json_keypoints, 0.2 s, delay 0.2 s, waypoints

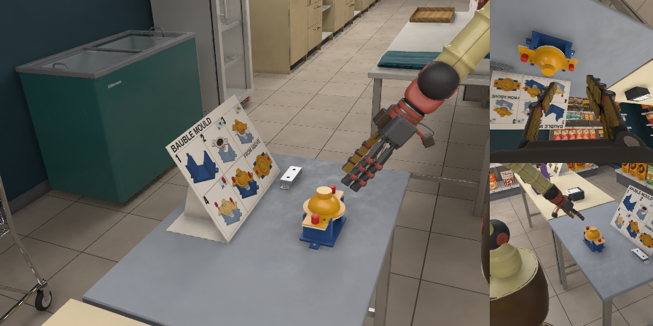R 510 205 213, 58 20 -79, -33 94 -1, 65. Camera 315 1196 746, 39 -81 -45, -91 -40 -6
{"arm": {"points": [440.4, 181.6, 307.3, 524.5, 165.2, 213.2, 496.4, 245.3, 212.4]}}

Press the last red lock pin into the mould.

{"done": true}
